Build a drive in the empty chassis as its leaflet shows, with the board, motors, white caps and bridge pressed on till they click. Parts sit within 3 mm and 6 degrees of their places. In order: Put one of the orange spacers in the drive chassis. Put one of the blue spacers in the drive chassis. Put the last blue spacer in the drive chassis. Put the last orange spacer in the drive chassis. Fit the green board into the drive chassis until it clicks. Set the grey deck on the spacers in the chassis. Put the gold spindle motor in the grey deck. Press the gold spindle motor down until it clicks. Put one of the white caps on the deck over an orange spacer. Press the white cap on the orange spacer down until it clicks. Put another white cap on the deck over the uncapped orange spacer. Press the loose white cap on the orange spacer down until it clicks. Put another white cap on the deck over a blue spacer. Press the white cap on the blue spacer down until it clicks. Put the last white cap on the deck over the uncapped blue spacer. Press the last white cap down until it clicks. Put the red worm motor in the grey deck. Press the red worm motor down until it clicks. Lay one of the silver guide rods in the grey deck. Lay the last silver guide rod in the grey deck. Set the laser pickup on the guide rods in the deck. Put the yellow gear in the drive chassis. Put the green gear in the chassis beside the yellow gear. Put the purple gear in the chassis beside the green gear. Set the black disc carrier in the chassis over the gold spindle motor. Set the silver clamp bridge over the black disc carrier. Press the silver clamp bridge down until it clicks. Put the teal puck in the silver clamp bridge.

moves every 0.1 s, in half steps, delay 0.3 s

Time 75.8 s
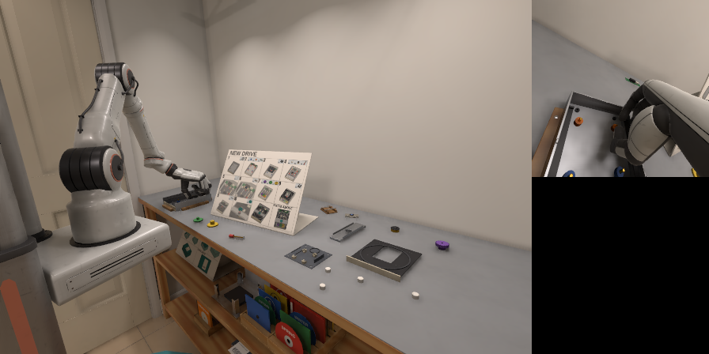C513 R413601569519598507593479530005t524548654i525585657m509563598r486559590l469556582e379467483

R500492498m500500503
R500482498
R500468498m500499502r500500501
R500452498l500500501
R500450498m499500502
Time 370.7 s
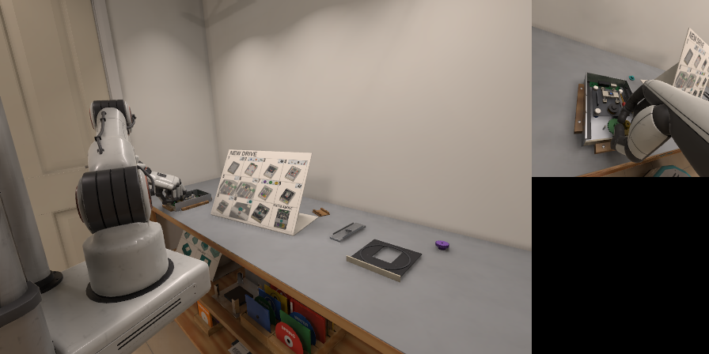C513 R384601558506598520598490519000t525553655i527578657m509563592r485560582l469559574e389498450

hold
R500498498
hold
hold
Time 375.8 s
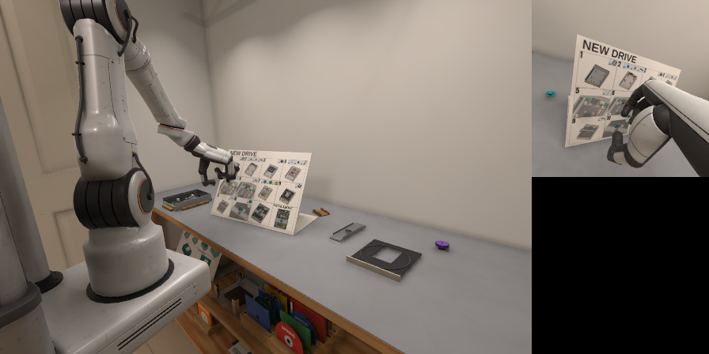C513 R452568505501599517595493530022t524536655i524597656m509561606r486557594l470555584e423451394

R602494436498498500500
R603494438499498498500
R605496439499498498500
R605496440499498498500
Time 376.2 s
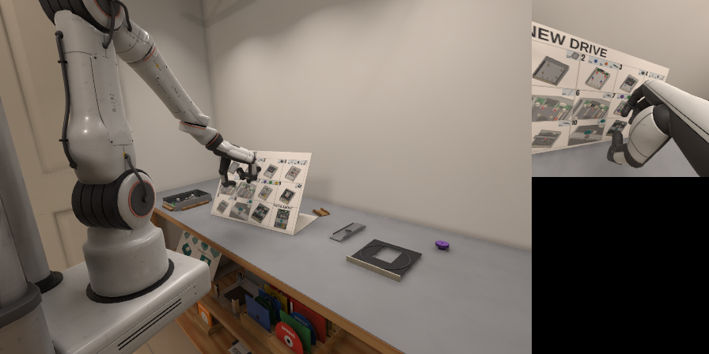C513 R476566490500599516594494534022t524536655i524597656m509561606r486557594l470555584e424449381

R604498442499496498500
R599498445
R594500450497498497500
R584500456
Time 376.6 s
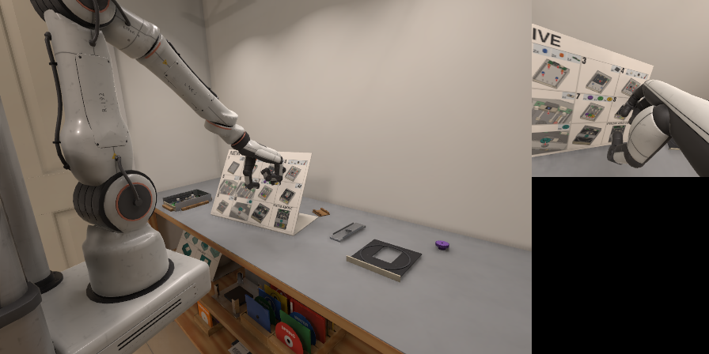C513 R498566477499599516593495537022t524536655i524597656m509561606r486557594l470555584e422449377

R573498462499498498500
R565498468
R560500471499498498500
R556502472
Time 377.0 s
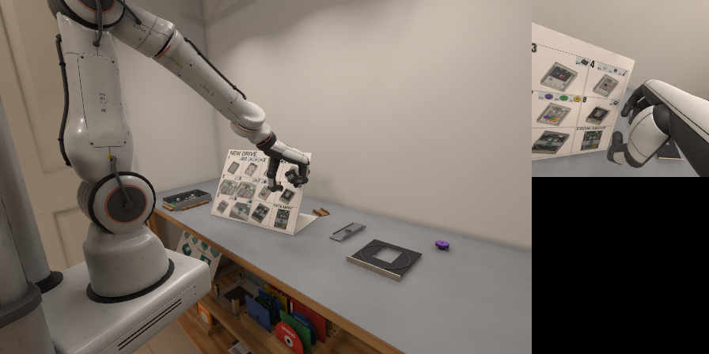C513 R517567467499599514592495539022t524536655i524597656m509561606r486557594l470555584e425449381

R554500472
R554500474500498500500
R556502472
R560504471499498498500
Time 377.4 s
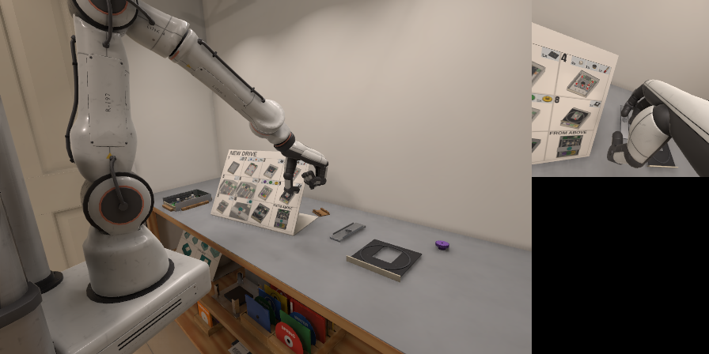C513 R529567462499599514591495541022t524536655i524597656m509561606r486557594l470555584e431450384

R565506468499498498500
R574508464499498498500
R590510460498496500500
R601514456
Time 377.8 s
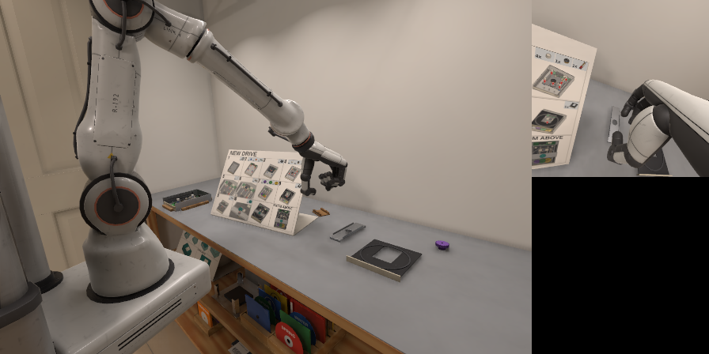C513 R542568456499599513590495542022t524536655i524597656m509561606r486557594l470555584e438451386

R605516455499496498500
R607518455499496498500
R607518455499496498500
R607522457
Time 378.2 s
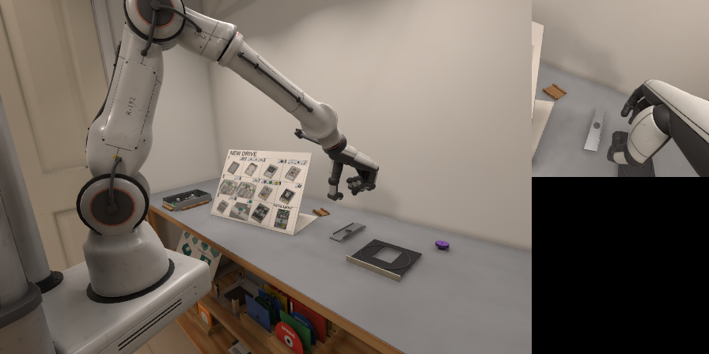C513 R562570448497599513589497545022t524536655i524597656m509561606r486557594l470555584e451455389

R606524459499498496500
R606530461499496496500
R605536463499496498500
R603542465499498498500
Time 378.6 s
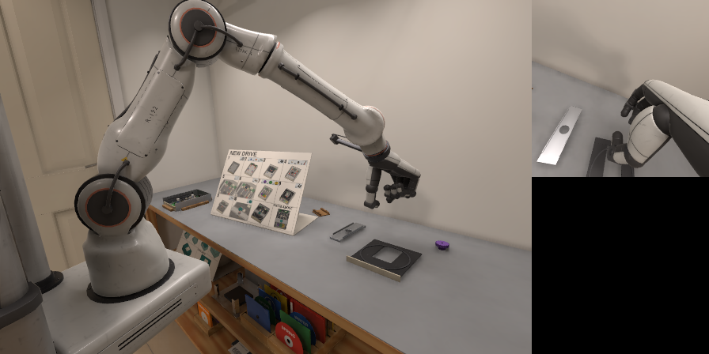C513 R585575439497599512588497548022t524536655i524597656m509561606r486557594l470555584e470463390

R599550466499498496500
R583558472501498496500
R560562479501498496500
R538554488
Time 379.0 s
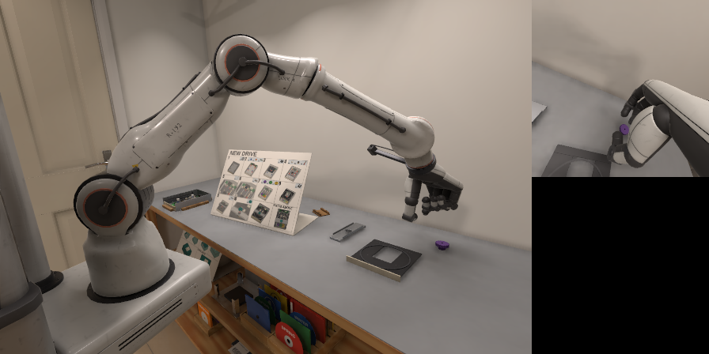C513 R609584431496599510586498551022t524536655i524597656m509561606r486557594l470555584e489479389

R518540494
R504524499
R500510502
hold
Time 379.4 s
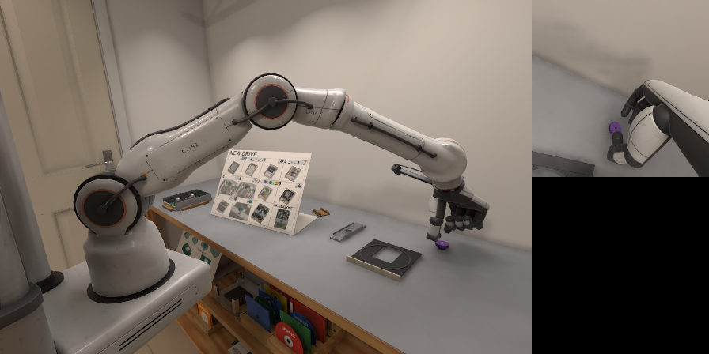C513 R621596427497599510585497552022t524536655i524597656m509561606r486557594l470555584e501496387

hold
hold
hold
hold
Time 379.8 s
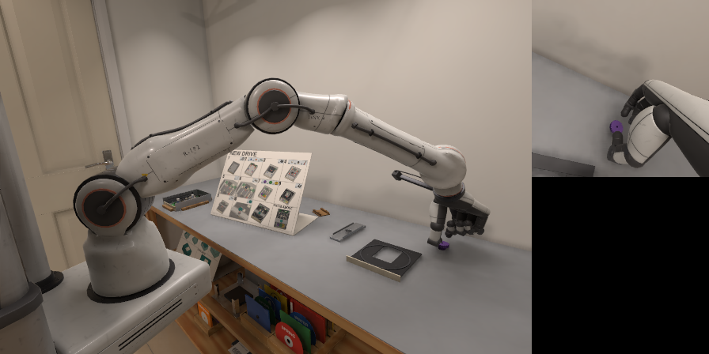C513 R621599427498599510585496552022t524536655i524597656m509561606r486557594l470555584e502499387

R496496501
hold
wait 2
R499500498
R501502496
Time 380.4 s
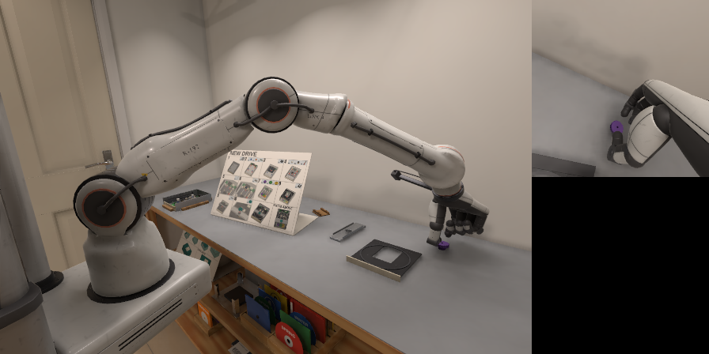C513 R621599427498599510585496552022t524536655i524597656m509561606r486557594l470555584e502498387

R501506496
R499508498
R496508499
R498506500498500500500
R498504500
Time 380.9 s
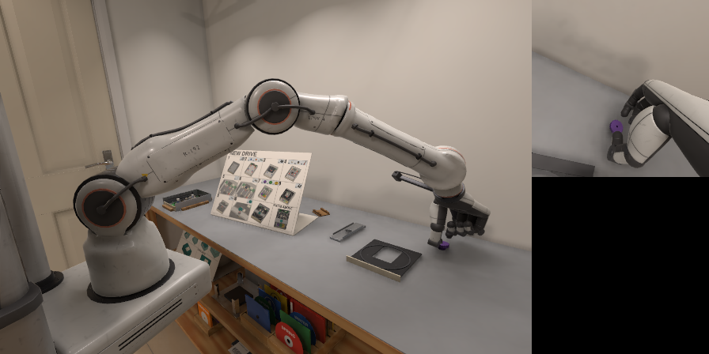C513 R622600427498599510585496552022t524536655i524597656m509561606r486557594l470555584e502499387

hold
hold
Rt500503500i500498500
Rt500505500i500495500
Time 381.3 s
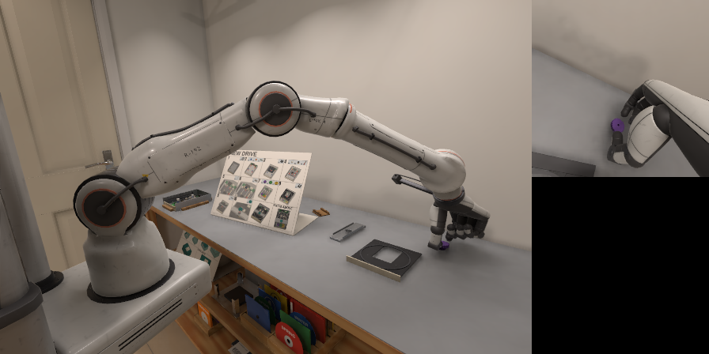C513 R622602427498600510585497552022t524536655i524597656m509561606r486557594l470555584e503500387

hold
Ri500495500
Ri500495500
Rt500501500i500495500
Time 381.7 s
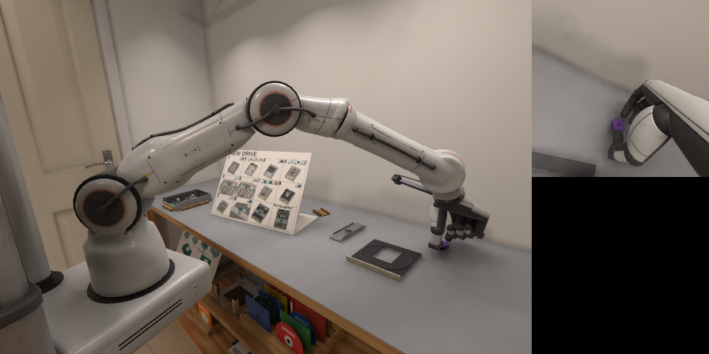C513 R622602427498600510585497552017t524540655i524594656m509561606r486557594l470555584e503500387

Rt500502500i500495500
Rt500503500i500495500
Rt500504500i500495500
Rt500501499i500499499
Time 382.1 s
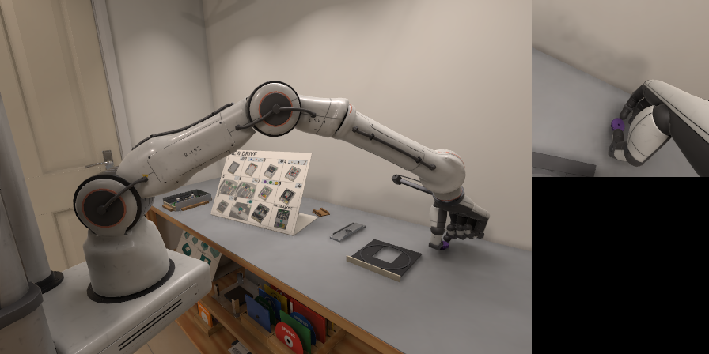C513 R622602427498600510585497552012t524542655i525588657m509561606r486557594l470555584e503500387

Rt501503498i501497498m500500497r500500497l500501498
Rt501504497i501496497m500499495r500500496l501501496
Rr500500496
Rt500505498i501494498m500500495r500500496l501501496
Rm500500495r500500496l501501497
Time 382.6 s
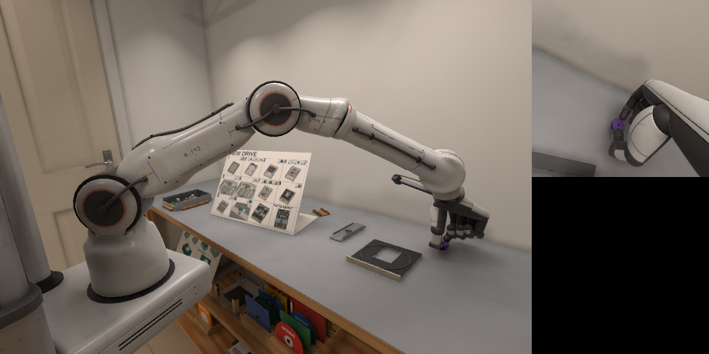C513 R622602427498600510585497552011t524542655i525587657m509561605r486557593l470556584e503500387

Rm500500495r500501496l500501497
Rm500500496r500501496l500501497
R498494500m500500496r500501496l500501497
R496482499m500501496r500501496l500501497
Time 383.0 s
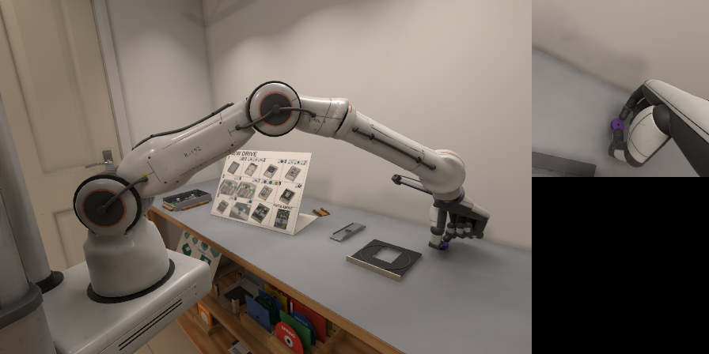C513 R622602427498600510585497552010t525542654i525587657m509561599r486557588l470557579e503500387

R494466501
R483446504m500502498r499501497l500501498
R467432511
R440426521m500502498r499502498
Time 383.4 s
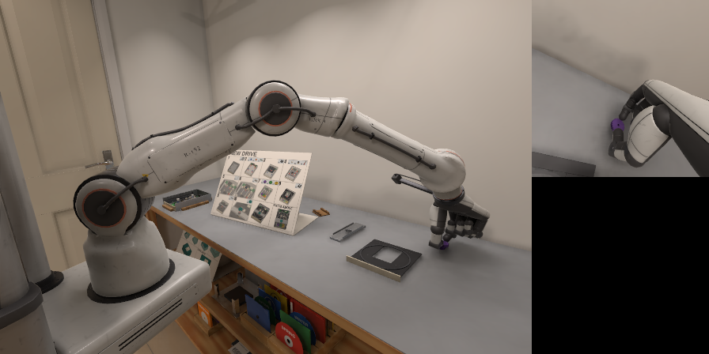C513 R622601427498600510585497552010t524542654i525586657m509561593r486558583l470558575e502499387

R417428530
R403438537
R394448539500498502500
R390458540
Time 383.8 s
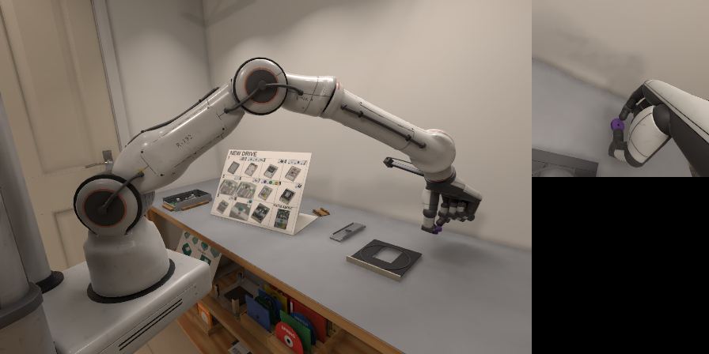C513 R615588429499600510586496552012t524542654i525586657m509563590r485559580l469560573e495487388

R387462541
R387468543
R387472543
R387474545
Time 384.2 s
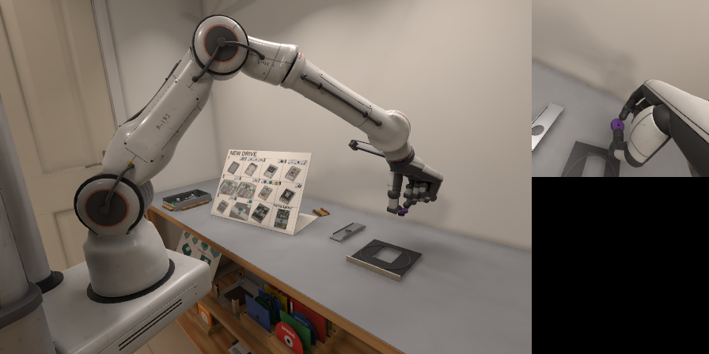C513 R593577437500600510585495552012t524542654i525586657m509564589r485560580l469560573e477469389

R388476548
R388480548
R388484548
R390486548
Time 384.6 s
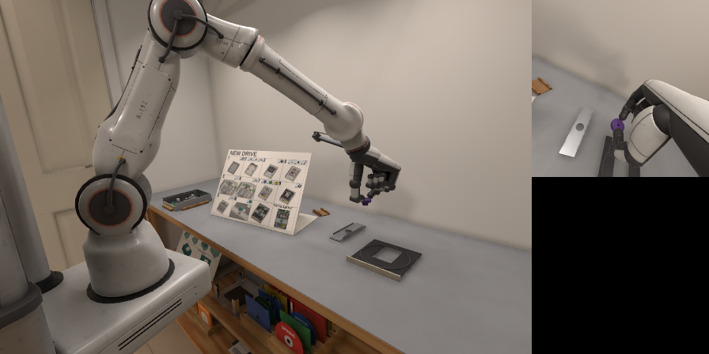C513 R569571446499600510586495552012t524542654i525586657m509564589r485560580l469560573e459458390

R394486547
R405488543
R414490541
R423492539
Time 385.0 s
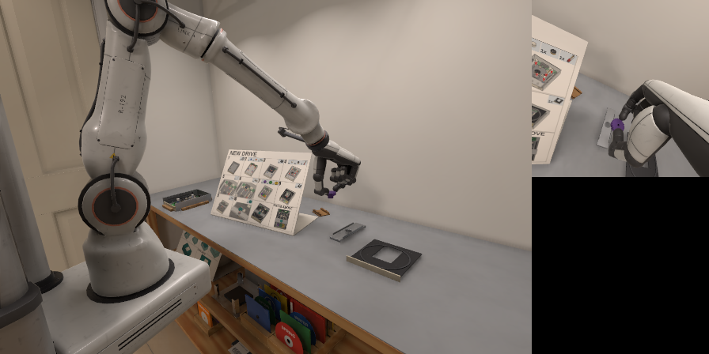C513 R545567455499600510586496552012t524542654i525586657m509564589r485560580l469560573e442452388

R427494538
R430496537
R430496537
R425496538
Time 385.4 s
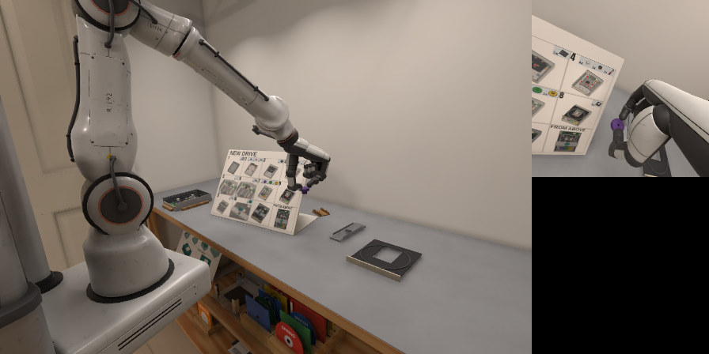C513 R527565464499600509586496552012t524542654i525586657m509564589r485560580l469560573e431450384

R422496541502500500500
R415496548
R407498554
R400500557500498502500
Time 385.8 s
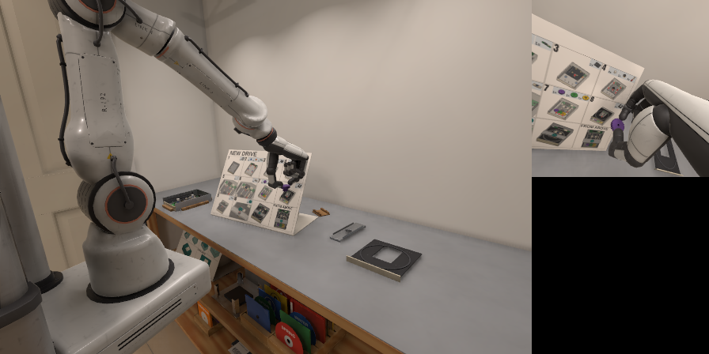C513 R511564471499600509586496552012t524542654i525586657m509564589r485560580l469560573e425449380

R397500560
R395500561
R397502564
R398506564
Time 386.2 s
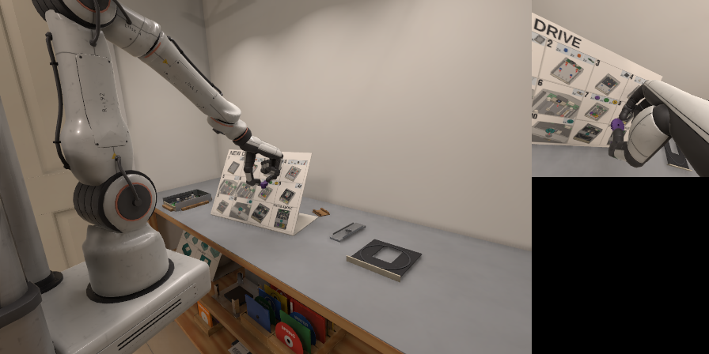C513 R492564482500600509586495552012t524542654i525586657m509564589r485560580l469560573e423449378

R400506565
R400508565
R399508569
R399510569
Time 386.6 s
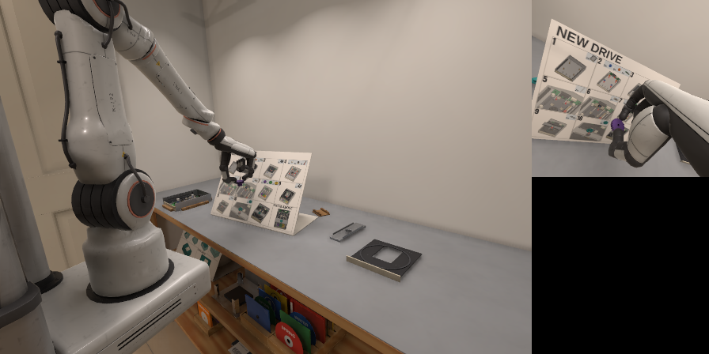C513 R470564496500600509586495552012t524542654i525586657m509564589r485560580l469560573e424449382

R402510567
R404512568
R405512570
R407514571502498500500
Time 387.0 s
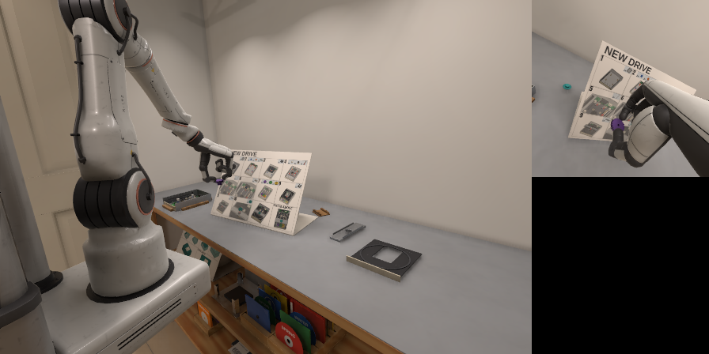C513 R451565508500600509586495552012t524542654i525586657m509564589r485560580l469560573e423451394

R407516571
R407520571
R409522573501500502500
R409524573
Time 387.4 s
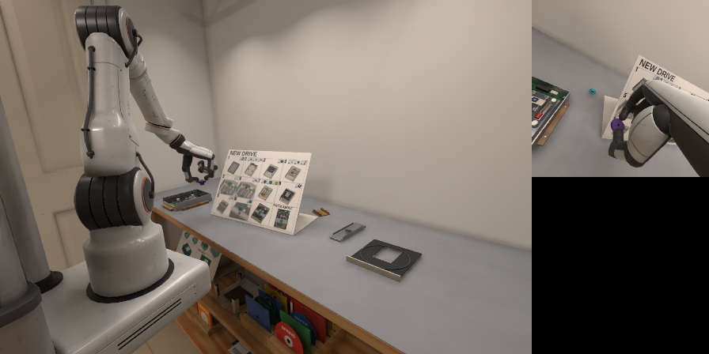C513 R427568525500600509585495552012t524542654i525586657m509564589r485560580l469560573e417455410

R411526571
R414532570
R417540571t500505499i501494496r500501499
R420550567
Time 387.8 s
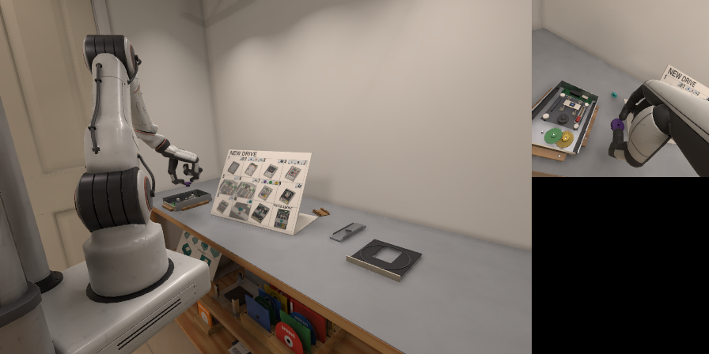C513 R409573539500600508586495552012t524542654i525586657m509564589r485560580l469560573e408465426

R428560561
R449562543
R471558526
R489540512
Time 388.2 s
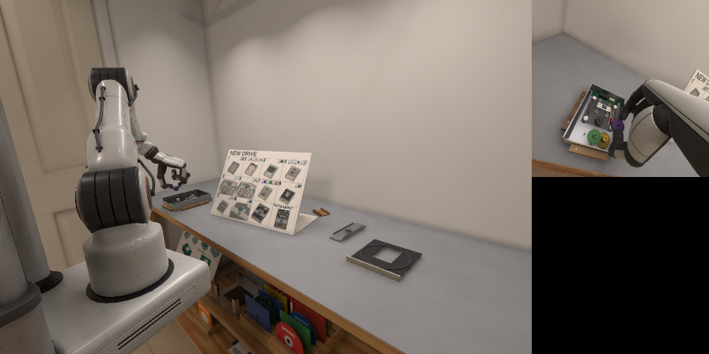C513 R387582557500600508585496552012t524542655i525586656m509564589r486561579l469560572e398481441

R500522502
R502506499
hold
hold
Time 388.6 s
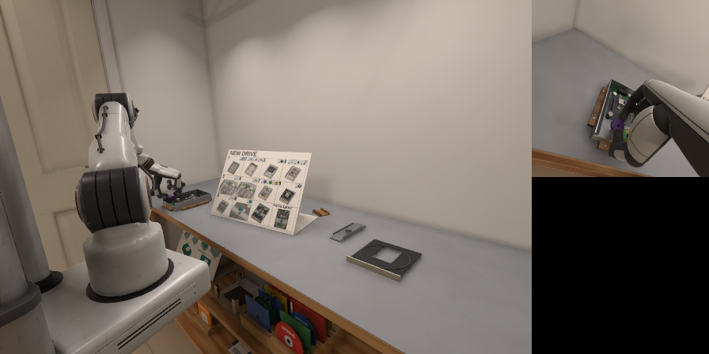C513 R379595564500600508585496552012t524541656i525585656m509564589r486561579l469560572e392494449

hold
hold
hold
R503498495
Ri501495499
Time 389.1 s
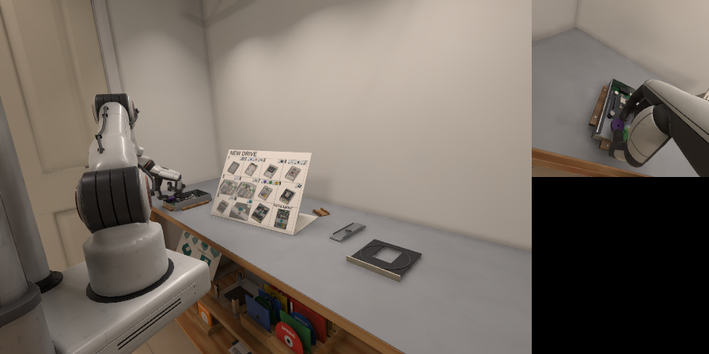C513 R379596564499600509585496552012t524541656i525586656m509564589r486561579l469560572e392494449

hold
hold
hold
R502498499500500502500
R504500499499500506500
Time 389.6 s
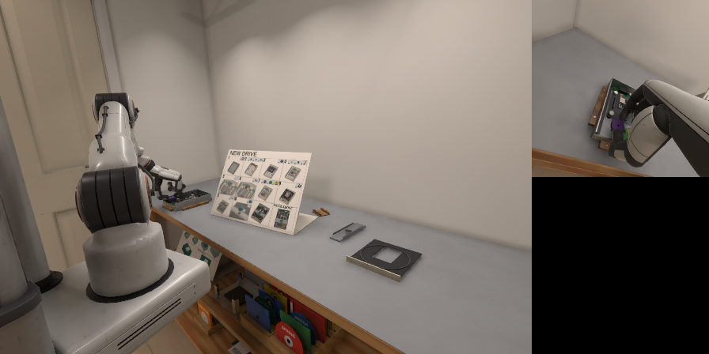C513 R380596563499600509585496552012t524542656i525586657m509564589r486561579l469560572e392493449

R506502499498500508500
R502504499
R500506498
R499508498
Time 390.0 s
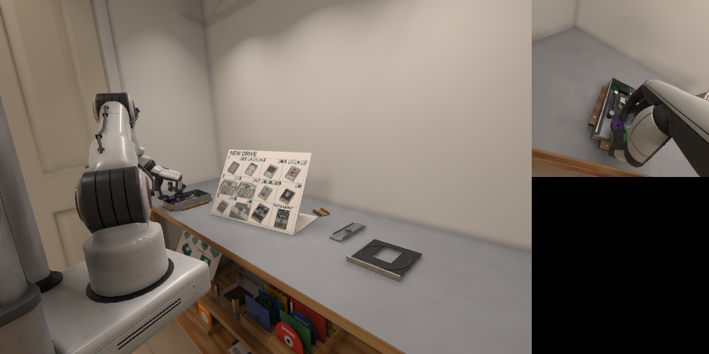C513 R380596564498600508585498552012t524542656i525586657m509564589r486561579l469560572e393493449

R500508498
R500506498
R500506498500500500500
R501506496
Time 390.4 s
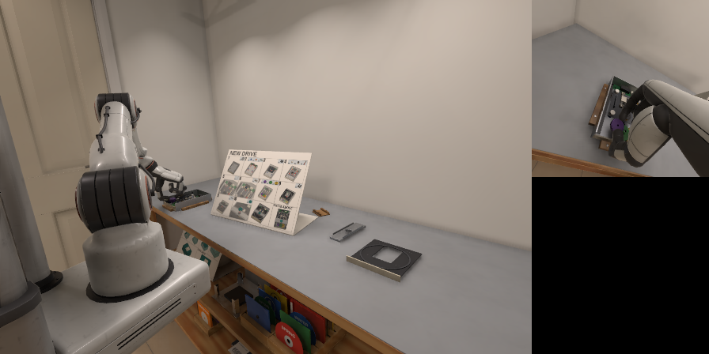C513 R380598564496600508585500552012t524542655i525586657m509564589r486561579l469560572e394494449

R501504496
R500500498
hold
R500498498
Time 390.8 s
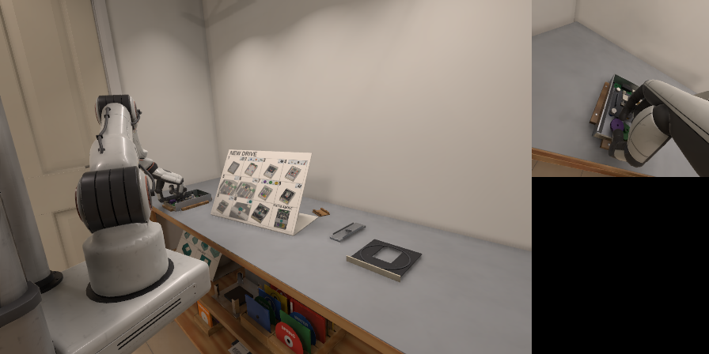C513 R380600564496600507585500552012t524542655i525586657m509564589r486561579l469560572e393495450

hold
Rt500503499i500498499
Rt500501500i500499500
Rt500499500i500501500
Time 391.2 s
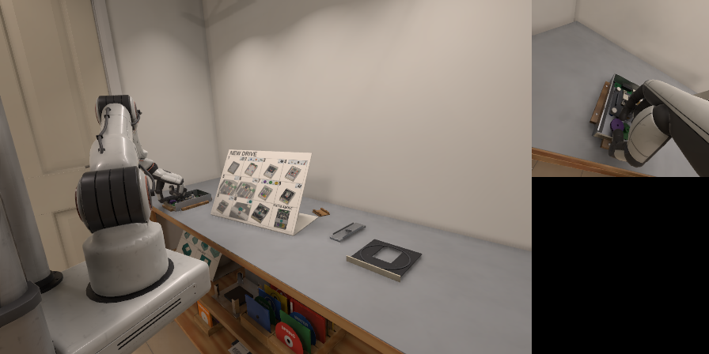C513 R380601564496600508585500552012t524542655i525585657m509564589r486561579l469560572e393495450

Rt500498500i500502500
Rt500497500i500503500
Rt500496500i499506500m500499505r500499502l500499502
hold
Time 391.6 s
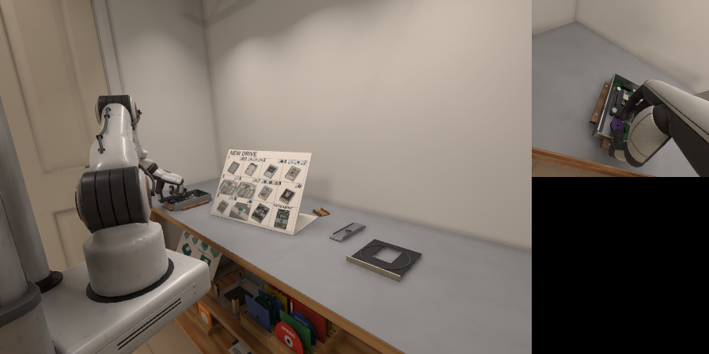C513 R380601564496600508585500552012t524542656i525586657m509564589r486561579l469560572e393495450

Rr500499502l500499502
Rt500499500r500499502l501499502
hold
Rr500500501
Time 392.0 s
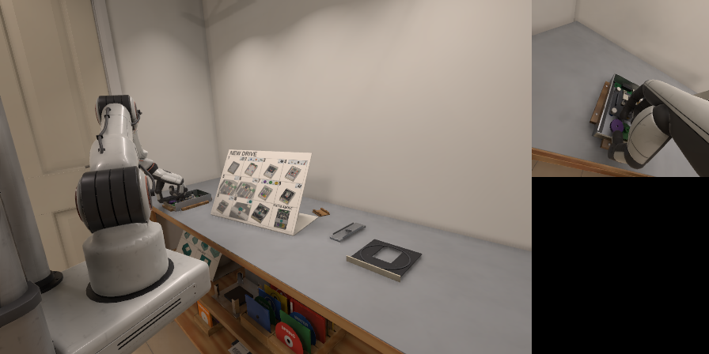C513 R380601564496600508585500552018t524538655i525591657m509563592r486560581l468559574e393495450

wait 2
R500494498
R500490498t500501500
R500484498t500502500m500499503r500499503l500500502
R501480496t500503500m500499507l500500504
R501468496m500499508
